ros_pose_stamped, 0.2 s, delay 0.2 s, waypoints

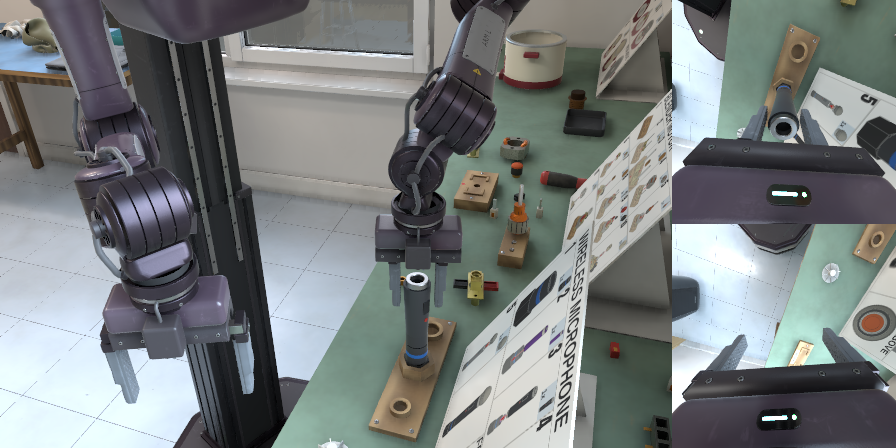R 392 -320 1010, 0 0 -100, 64 77 0, 110. L 404 29 930, 0 0 -100, 76 65 0, 47. Base. Camera 867 -514 1491, -64 56 -52, 68 73 -6
right_pose: {position: {x: 0.3921, y: -0.3195, z: 1.0103}, orientation: {x: -0.343, y: -0.939, z: -0.002, w: 0.001}}
right_gripper: {position: 0.1100}
left_pose: {position: {x: 0.4037, y: 0.0285, z: 0.9301}, orientation: {x: -0.417, y: -0.909, z: 0.001, w: 0.002}}
left_gripper: {position: 0.0469}
base: {forward: 0.0000, left: 0.0000, turn_left: 0.000}

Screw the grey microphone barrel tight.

right_pose: {position: {x: 0.3926, y: -0.3201, z: 1.0099}, orientation: {x: -0.343, y: -0.939, z: -0.003, w: 0.001}}
left_pose: {position: {x: 0.4035, y: 0.0293, z: 0.9301}, orientation: {x: -0.419, y: -0.908, z: 0.000, w: 0.001}}
left_gripper: {position: 0.0270}
base: {forward: 0.0004, left: -0.0001, turn_left: 0.000}
